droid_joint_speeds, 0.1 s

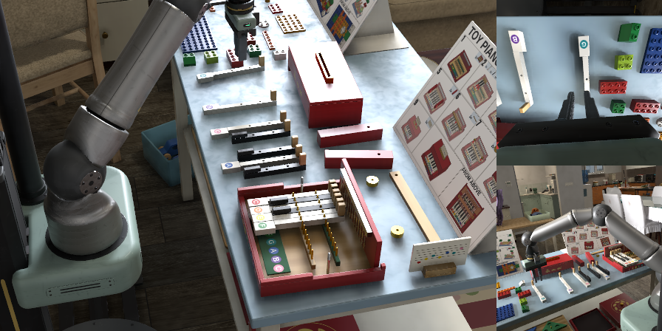R joints -31 46 32 70 -24 70 57, 461 470 73, 0 0 -100, -9 100 0, 18. Torso joints 355. Base. Camera 121 -1170 1059, 17 76 -63, 98 -22 -1

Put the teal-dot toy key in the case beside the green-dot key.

[-0.10, 0.13, -0.03, -0.16, -0.03, 0.02, 0.03, 0.84, 0.000, 0.000, 0.000, 0.00]
